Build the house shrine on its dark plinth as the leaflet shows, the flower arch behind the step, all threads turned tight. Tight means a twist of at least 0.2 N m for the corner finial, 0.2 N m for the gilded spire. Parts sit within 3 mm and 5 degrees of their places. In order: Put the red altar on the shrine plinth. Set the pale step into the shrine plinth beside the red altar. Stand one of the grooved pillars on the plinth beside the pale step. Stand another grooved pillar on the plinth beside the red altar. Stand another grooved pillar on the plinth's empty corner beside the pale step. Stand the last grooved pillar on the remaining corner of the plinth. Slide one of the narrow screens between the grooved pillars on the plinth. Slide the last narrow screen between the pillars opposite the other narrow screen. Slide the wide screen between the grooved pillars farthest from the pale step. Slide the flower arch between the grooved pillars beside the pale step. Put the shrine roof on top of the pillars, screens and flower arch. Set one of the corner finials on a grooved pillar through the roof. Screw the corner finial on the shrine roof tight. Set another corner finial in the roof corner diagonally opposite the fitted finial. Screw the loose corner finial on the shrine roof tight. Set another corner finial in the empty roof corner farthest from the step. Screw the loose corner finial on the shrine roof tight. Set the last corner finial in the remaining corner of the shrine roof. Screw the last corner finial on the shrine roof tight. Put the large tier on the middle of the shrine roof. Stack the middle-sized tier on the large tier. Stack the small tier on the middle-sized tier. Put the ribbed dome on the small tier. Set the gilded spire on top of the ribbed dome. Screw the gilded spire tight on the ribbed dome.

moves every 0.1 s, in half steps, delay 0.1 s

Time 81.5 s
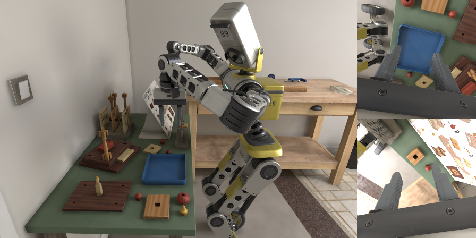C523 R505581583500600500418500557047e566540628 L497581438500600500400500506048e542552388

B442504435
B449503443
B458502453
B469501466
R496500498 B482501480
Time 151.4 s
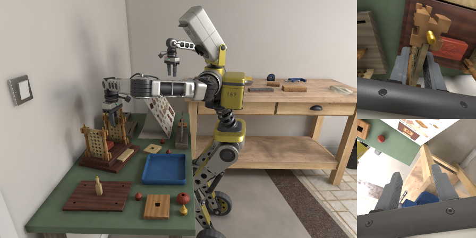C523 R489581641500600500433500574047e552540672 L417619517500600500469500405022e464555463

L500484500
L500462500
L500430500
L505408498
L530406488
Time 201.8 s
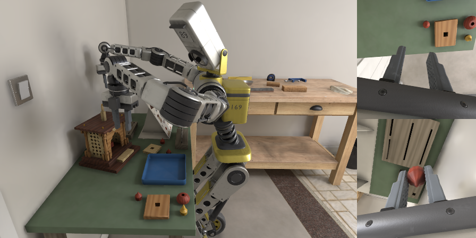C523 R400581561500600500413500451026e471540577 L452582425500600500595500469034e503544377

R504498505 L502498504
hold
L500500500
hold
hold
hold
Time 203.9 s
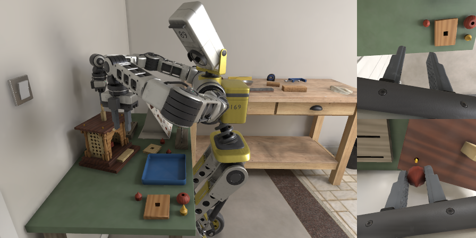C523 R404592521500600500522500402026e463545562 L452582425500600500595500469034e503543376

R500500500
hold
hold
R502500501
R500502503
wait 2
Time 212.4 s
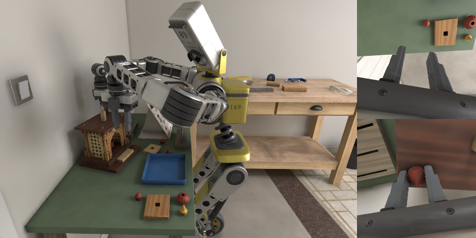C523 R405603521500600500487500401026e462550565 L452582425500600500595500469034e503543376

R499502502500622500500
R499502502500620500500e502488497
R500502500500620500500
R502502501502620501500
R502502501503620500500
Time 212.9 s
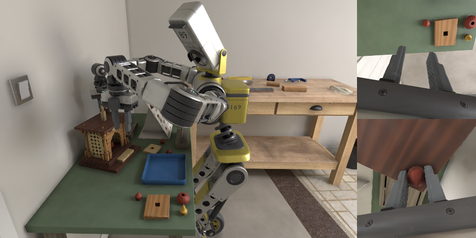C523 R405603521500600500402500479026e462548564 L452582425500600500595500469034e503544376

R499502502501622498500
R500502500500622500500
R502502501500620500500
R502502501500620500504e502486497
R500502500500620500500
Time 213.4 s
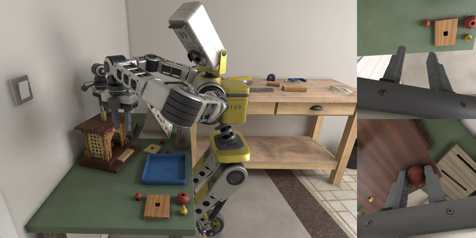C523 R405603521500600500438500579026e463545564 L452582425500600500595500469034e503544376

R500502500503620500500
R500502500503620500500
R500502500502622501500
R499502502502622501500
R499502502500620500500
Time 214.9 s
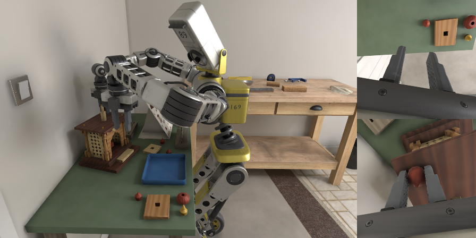C523 R405603521500600500591500459026e465539560 L452582425500600500595500469034e503543376

R500500500500450500508
R500500500500406500500
R500500500500384500500e498506503
R500500500500380500500
R500500500500380500500
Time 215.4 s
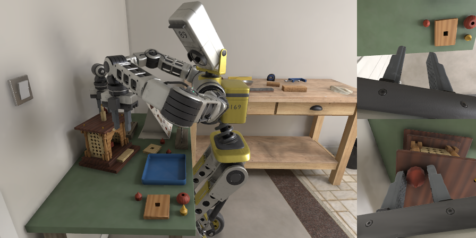C523 R405603521500600500599500515034e464540561 L452582425500600500595500469034e503543376

R499502502500380500500
R500500500500380500500
R501500498500380500500
R501500498500380500500
R500500500500380500500
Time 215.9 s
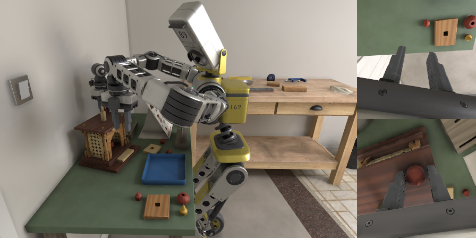C523 R405603521500600500519500598034e463544563 L452582425500600500595500469034e503543376

R499500502500380500500
R499500502500378500500
R500500500498378499500
R501500498498380499500e499504502
R500502500500380500500
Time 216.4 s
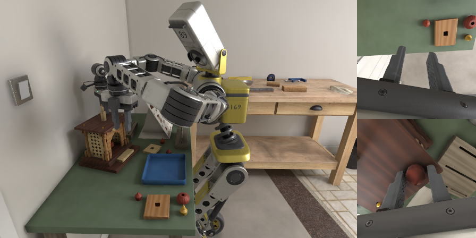C523 R405603521500600500427500569034e463547564 L452582425500600500595500469034e503543376

R500500500500380500500
R500500500500380500500
R500500500500380500500
R500500500500380500500
R500500500500380500500
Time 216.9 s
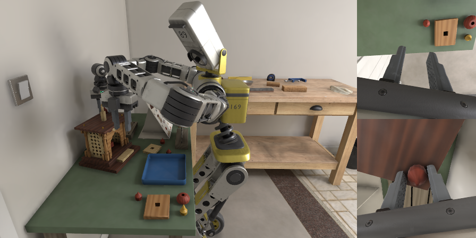C523 R405603521500600500411500455034e462549565 L452582425500600500595500469034e503543376

R500500500500380500500
R500500500500380500500
R500500500500380500500
R500500500500396500487e498502499
R500500500501478498500
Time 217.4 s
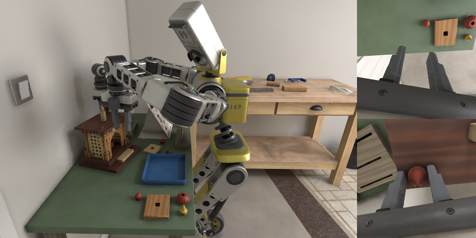C523 R405603521499600500500500400029e462551565 L452582425500600500595500469034e503543376

R500500500501566498500
R500500500500612500500
R499500502500620500493
R499500502500620500504e502488497
R502500501502622501500
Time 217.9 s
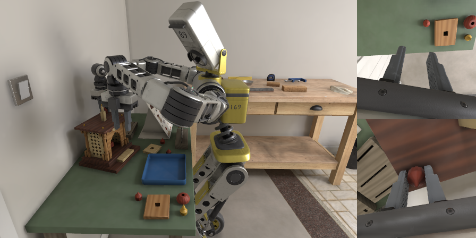C523 R405603521500600500446500416026e462550565 L452582425500600500595500469034e503543376

R502500501502622501500
R500500503500620500500
R499500502501620498500
R500500500501620498500
R500500500502620501500
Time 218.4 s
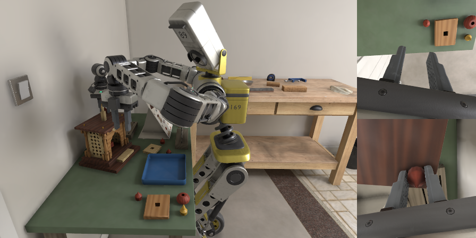C523 R405603521500600500401500512026e462548564 L452582425500600500595500469034e503544376

R500500500502620501500e504484495
R500500500502622501500
R500500500502622501500
R502500501502620501500
R500500503500620500500
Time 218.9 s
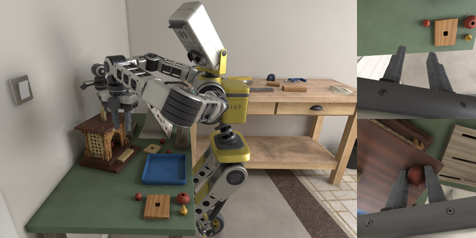C523 R405603521500600500468500595026e463545563 L452582425500600500595500469034e503543376

R499500502501620498500
R500500500503620500500
R500500500503620500500e505482489
R502500501503622500500
R502500501501622498500
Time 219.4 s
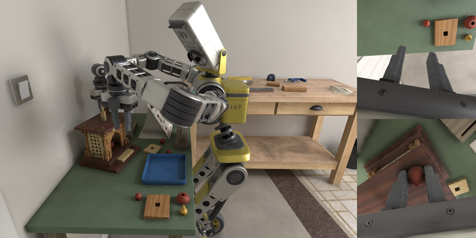C523 R405603521500600500578500563026e464541562 L452582425500600500595500469034e503544376

R500500500500620500500
R500500500500620500500
R500500500500612500500
R500500500500572500500
hold
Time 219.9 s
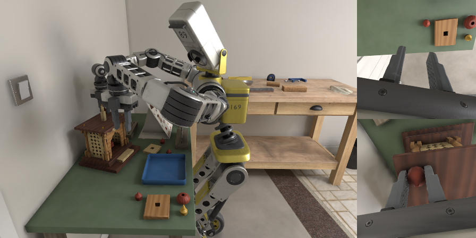C523 R405603521500600499593500463026e465539560 L452582425500600500595500469034e503544376

hold
hold
R500500500500450500510
R500500500500402500508
R500500500500382500500
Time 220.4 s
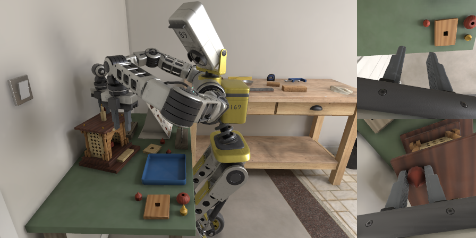C523 R405603521500600499596500472035e464539560 L452582425500600500595500469034e503544376

R500500500502380501500
R500500500500380500500
R500500500500380500500e498506503
R500500500500378500500
R500500500500378500500
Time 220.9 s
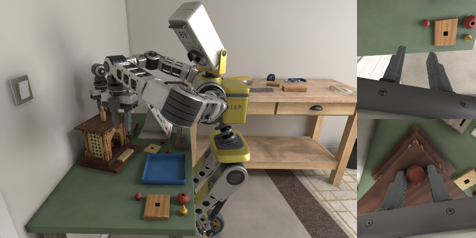C523 R405603521500600500560500580034e463543562 L452582425500600500595500469034e503543376

R500502500500380500500
R500500500500380500500
R500500500500380500500
R499500502498380499500
R500500500498380499500
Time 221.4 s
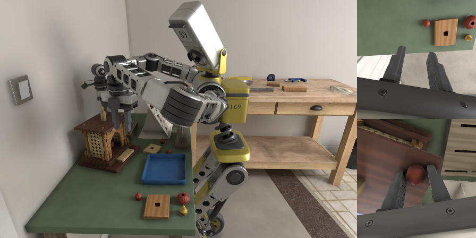C523 R405603521500600500464500593034e463545563 L452582425500600500595500469034e503543376

R500500500500380500500
R500500500500380500500
R500500500500380500500e498502499
R500500500500380500500
R501500498500378500500
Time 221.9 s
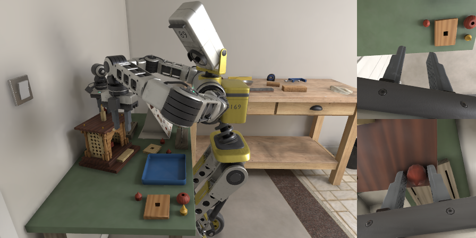C523 R405603521500600500400500498034e462548564 L452582425500600500595500469034e503544376

R500500500498378499500
R500502500498380499500
R500500500500380500500
R500500500500380500500
R499500502500380500500
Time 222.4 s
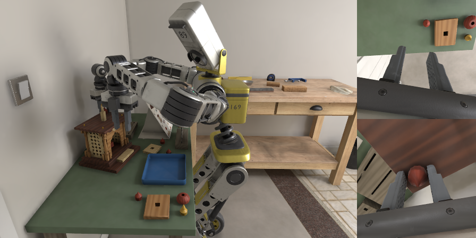C523 R405603521500600500458500409034e462551565 L452582425500600500595500469034e503543376

R500500500500396500488
R500500500500478500500
R500500500500568500492e501490498
R500500500500612500500
R500500500500620500500
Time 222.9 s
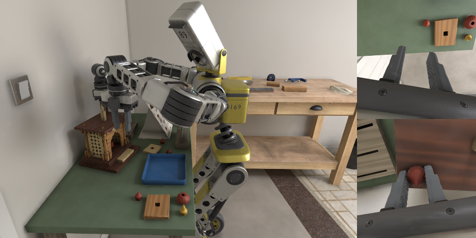C523 R405603521500600500476500403026e462550565 L452582425500600500595500469034e503543376

R500500500500622500500
R500500500500622500500
R502500501502620501500
R500500503502620501500
R499500502500620500500e504486495
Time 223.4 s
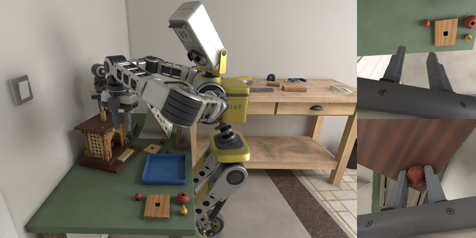C523 R405603521500600500405500468026e462549565 L452582425500600500595500469034e503543376

R499500502500620500500
R500500500501620498500
R500500500503622500500
R500500500502622501500
R502500501502620501500
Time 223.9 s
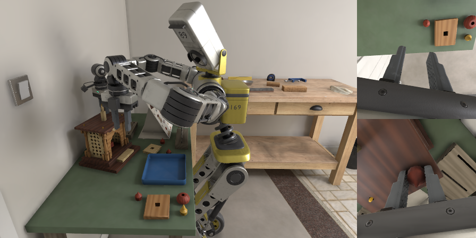C523 R405603521500600500439500579026e463546563 L452582425500600500595500469034e503544376

R500500503502620501500
R499500502503620500500
R499500502503620500500e503484490
R500500500503620500500
R502500501503622500500
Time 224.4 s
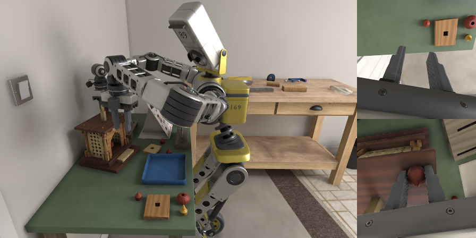C523 R405603521500600499543501590026e463543562 L452582425500600500595500469034e503543376

R502500501501622498500
R502500501500620500500
R502500501501620498500
R500500500501620498500
R500500500501612498500e505484486
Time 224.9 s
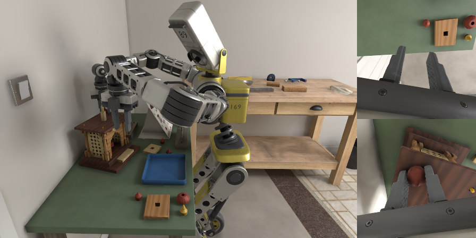C523 R405603521500600499600500500026e464540561 L452582425500600500595500469034e503543376

R502500501500572500500
hold
R500500500
R500500500501500498500
hold
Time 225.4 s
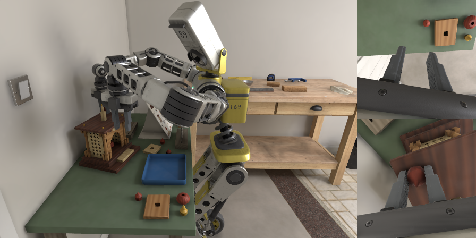C523 R405603521500600499591500459026e465539560 L452582425500600500595500469034e503543376

hold
R500500500500450500510
R500500500500400500508
R500500500500382500500
R500500500500380500500
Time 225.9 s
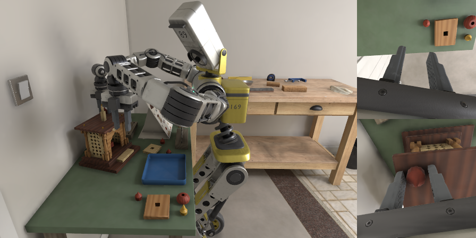C523 R405603521500600500600500504034e464541561 L452582425500600500595500469034e503543376

R500500500500380500500
R500500500500380500500
R500500500500380500500
R500500500500380500500
R500500500500380500500
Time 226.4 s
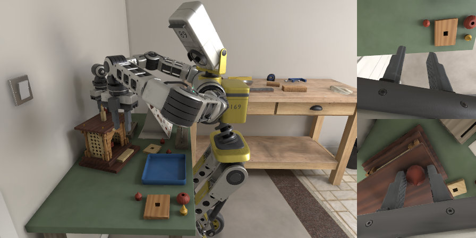C523 R405603521500600500550500586034e463544563 L452582425500600500595500469034e503543376

R500502500500380500500
R500500500500380500500e500504503
R500500500498378499500
R500500500500378500500
R499500502500380500500
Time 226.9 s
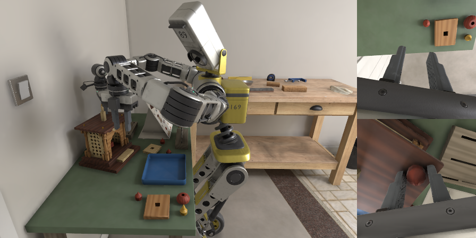C523 R405603521500600500435500576034e463547564 L452582425500600500595500469034e503544376

R500500500500380500500
R500500500500380500500
R500500500500380500500
R500500500498380499500
R500500500498380499500
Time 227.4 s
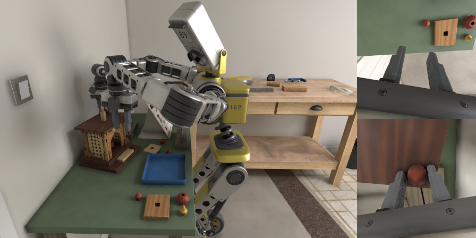C523 R405603521500600500403500476034e462549565 L452582425500600500595500469034e503543376

R500500500500380500500e498502499
R500500500500380500500
R500500500500380500500
R500500500500380500500
R500502500500396500487
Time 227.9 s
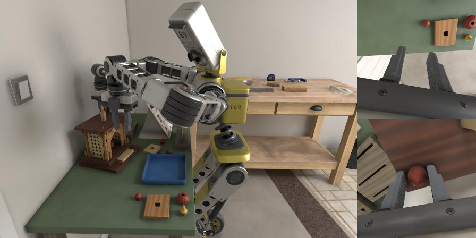C523 R405603521500600500479500402034e462551565 L452582425500600500595500469034e503544376

R500500500500478500500
R500500500500568500500
R500500500500612500500
R500500500500620500500e502484497
R500500500501620498492
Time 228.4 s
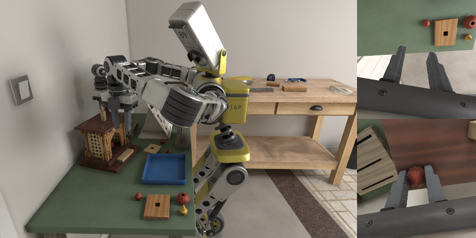C523 R405604521500600499465499406026e462551565 L452582425500600500595500469034e503544376

R500500500503620500500
R502500501502620501500
R502500501500620500500
R500500503500622500500
R499500502501622498500
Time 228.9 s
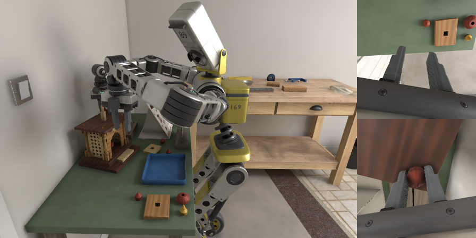C523 R405604521500600499401499490026e462548565 L452582425500600500595500469034e503544376

R500500500501620498500
R502500501503620500500
R502500501502620501500
R500500500502620501500e504484495
R500500500502622501500
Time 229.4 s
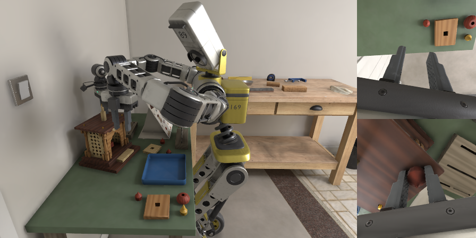C523 R405604521500600499457500590026e463546564 L452582425500600500595500469034e503543376

R502500501503622500500
R502500501501620498500
R502500501500620500500
R502500501503620500500
R502500501501622498500
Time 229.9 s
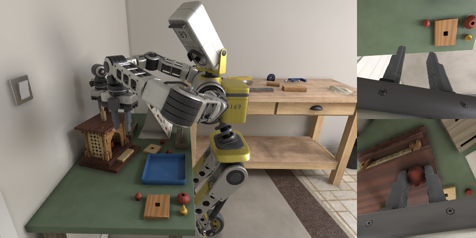C523 R405604521500600499562501578026e463543563 L452582425500600500595500469034e503543376

R502500501501622498500e505484489
R502500501501620498500
R503500500501620498500
R502500501501614498500
R502500501500574500500
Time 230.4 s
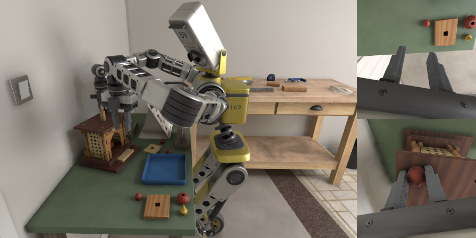C523 R405604521500600500598500480026e464539560 L452582425500600500595500469034e503544376

hold
hold
R500500500501504498504
hold
R500500500500502500500
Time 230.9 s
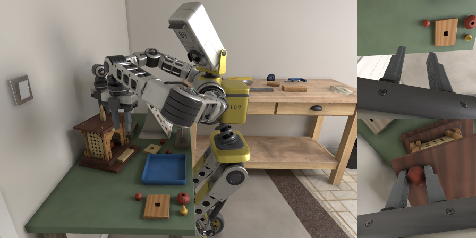C523 R405604521500600500591500459026e464539560 L452582425500600500595500469034e503544376

hold
hold
R500500500500500500510
R500500500500500500508
R500500500500492500500
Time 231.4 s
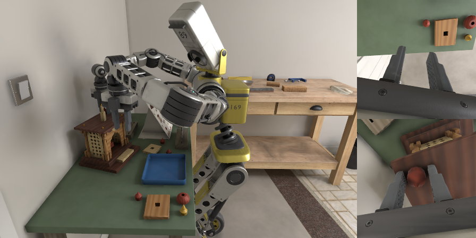C523 R405604521500600500591500459034e464539560 L452582425500600500595500469034e503544376

R501500498500452500500
R500500500500406500500
R500500500500384500500
R500500500498380499500
R500500500498380499500
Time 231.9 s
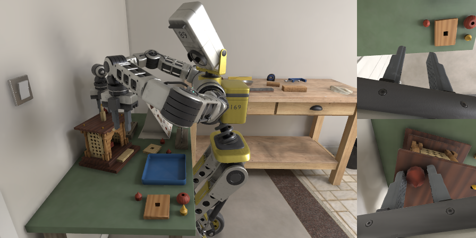C523 R405604521500600500593500537034e464542562 L452582425500600500595500469034e503544376

R499500502500388500487
R500500500500430500500
R503500500500474500500
hold
R502500501500506500492
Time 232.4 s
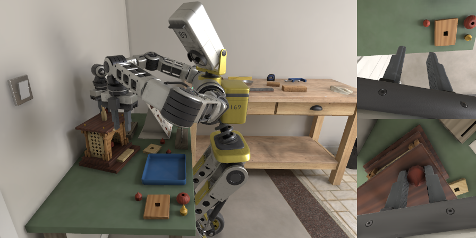C523 R405603521500600500561500579026e463544563 L452582425500600500595500469034e503544376

R500500500500548500500e502490494
R500500500500596500500
R502500501500618500500
R502500501501622498500
R500500503501624498500
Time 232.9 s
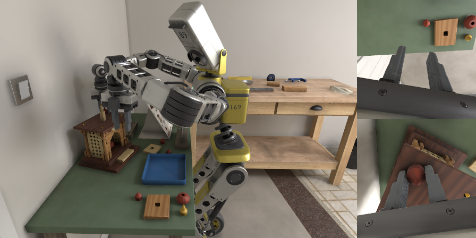C523 R405604521499600499599501512026e464541562 L452582425500600500595500469034e503544376

R502500501501614498500
R502500501501574498500
hold
R501500498500506500500
R501500498500502500504
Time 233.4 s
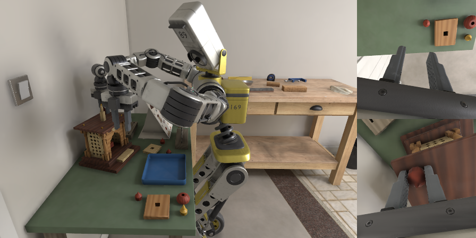C523 R405604521500600500591500459026e464540560 L452582425500600500595500469034e503544376

hold
R500500500500500500517
hold
R500500500
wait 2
R500484500 L503516500500510500500
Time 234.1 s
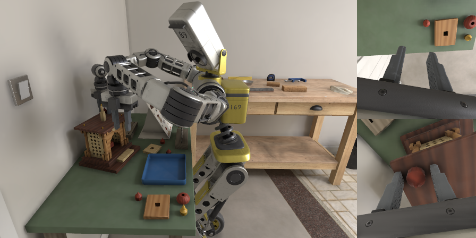C523 R405604521500600500591500459043e464539560 L452582425500600500595500469034e503544376

R502464501 L507536497500522500512
R507436507500498500500 L512568494500542500500
R519420518500494500500 L517594490500560500500
R543432546500486500500e538446557 L520612490500572500500
R569458572500478500500 L521618491500576500500
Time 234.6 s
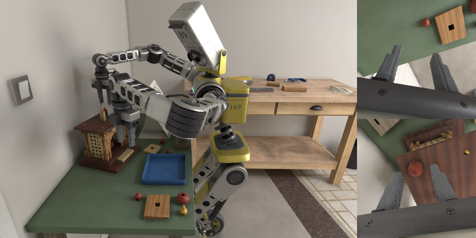C523 R408589524500600500592500462043e467534562 L455598423500600500578500437046e505550373

R582474584498474499500 L521620491500578500500
R586480586498474499500 L521620491500576500500e517530490
R586482586501474498500 L520616490500574500500
R586484586501472498500 L519604491500568500500
R585488588501472498500 L515578493500550500500
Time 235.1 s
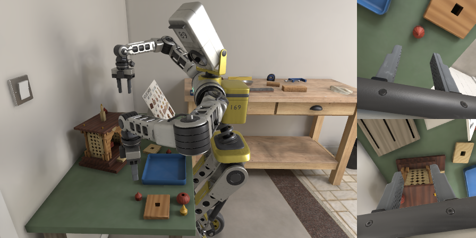C523 R432582548499600500599501487043e488525594 L461633421501600500513500401046e509561370

R585492588501474498500 L508548496499532502500
R582496584501474498500 L504522498
R574500575500476497500 L501506498500504500500
R553502556500482497500e550544551
R534502535501490498500e528534530
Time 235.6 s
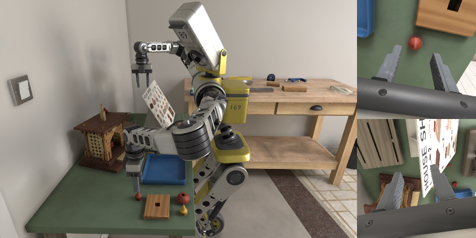C523 R452581568499600499600501509043e507534614 L462639420500600500498500400046e509563370

R517500517
R505500506501498498500 L500500500
hold
hold
L499514502
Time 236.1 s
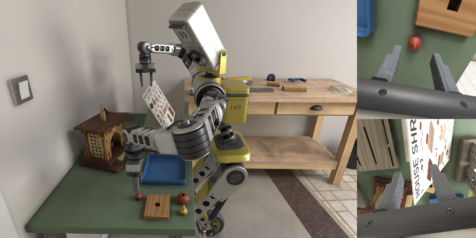C523 R454581570500600500599500511043e509537616 L462639420500600500499500400046e509563370

L498530503
L498550503502500501500
L499560502
L500554500
L500538500
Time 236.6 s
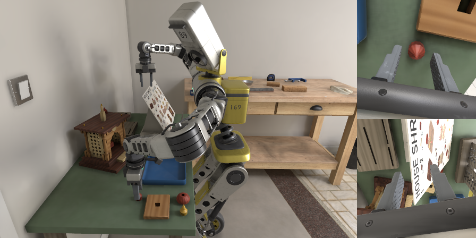C523 R454581570500600500599500511043e509537616 L462651420500600500499500400046e506565371

L500520500
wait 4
L500500500500500500460
L500500500500500500460
L500500500500500500460
hold
